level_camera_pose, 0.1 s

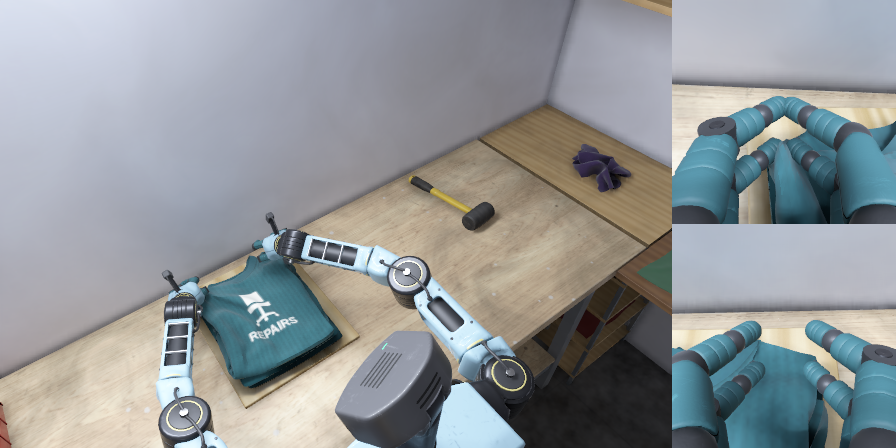R -239 1046 976, -45 64 62, 82 3 57, 32, tips 19 -24 131, 19 24 131, -19 24 131, -19 -24 131. L -449 1078 851, -23 58 78, 86 -25 43, 0, tips 18 5 131, 19 -4 132, -19 -7 130, -19 9 130. Base. Camera 2049, -3 71 71, 100 5 0
R440761494455564562582503557032t500500500i500500500m500500500r500500500 L388769463477558578586475543000t500500500i500500500m500500500r500500500 B500500500

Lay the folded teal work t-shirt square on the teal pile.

R439758491453567558581507558043t500496500i500505500m500505500r500495500 Lt500476485i500535473m500530479r500469480
